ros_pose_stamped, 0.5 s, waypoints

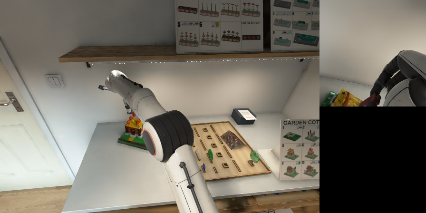R 794 243 186, 2 -2 -100, 90 -42 3, 2, tips 25 49 154, 26 81 156, 9 64 89, -14 61 80, -31 60 72. Base. Camera 32 150 704, 84 -7 -54, -9 -100 0
pose: {position: {x: 0.7945, y: 0.2429, z: 0.1857}, orientation: {x: 0.844, y: 0.536, z: 0.004, w: 0.016}}
gripper: {position: 0.0022}
thumb: {thumb_x: 0.0246, thumb_y: 0.0490, thumb_z: 0.1541}
index: {index_x: 0.0257, index_y: 0.0812, index_z: 0.1565}
middle: {middle_x: 0.0092, middle_y: 0.0639, middle_z: 0.0892}
ring: {ring_x: -0.0142, ring_y: 0.0612, ring_z: 0.0797}
little: {little_x: -0.0310, little_y: 0.0596, little_z: 0.0723}
base: {forward: 0.0000, left: 0.0000, turn_left: 0.000}

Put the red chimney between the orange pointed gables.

pose: {position: {x: 0.7951, y: 0.2441, z: 0.1827}, orientation: {x: 0.844, y: 0.537, z: 0.011, w: 0.015}}
gripper: {position: 0.0000}
thumb: {thumb_x: 0.0252, thumb_y: 0.0552, thumb_z: 0.1514}
index: {index_x: 0.0268, index_y: 0.0751, index_z: 0.1539}
middle: {middle_x: 0.0092, middle_y: 0.0639, middle_z: 0.0891}
ring: {ring_x: -0.0144, ring_y: 0.0617, ring_z: 0.0794}
little: {little_x: -0.0304, little_y: 0.0595, little_z: 0.0723}
base: {forward: 0.0000, left: -0.0001, turn_left: 0.000}
